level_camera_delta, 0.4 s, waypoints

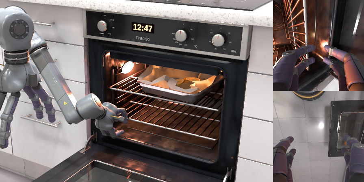R -292 451 954, 0 100 0, 49 0 87, 151, tips 22 -87 176, 22 87 176, -22 87 176, -22 -87 176. L -66 732 1582, 39 61 69, -30 79 -53, 26, tips 22 26 176, 22 -20 174, -22 -20 174, -22 26 176. Camera 1234, 0 34 94, 100 -1 0

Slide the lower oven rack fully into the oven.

R501500501500500500500 L497501496499500500514t500501500i500486504m500486504r500500500
